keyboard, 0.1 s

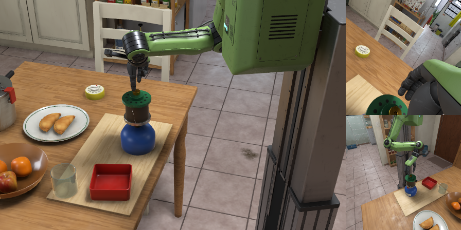R -115 809 1376, -6 100 3, 11 -3 99, 39, tips 15 20 124, 23 74 126, 6 74 125, -10 40 66. Base. Camera 1086, 1 56 83, 100 -1 0

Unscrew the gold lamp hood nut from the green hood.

> d1 f6 l1 x10 thumb 0 1 0 middle 0 -1 0
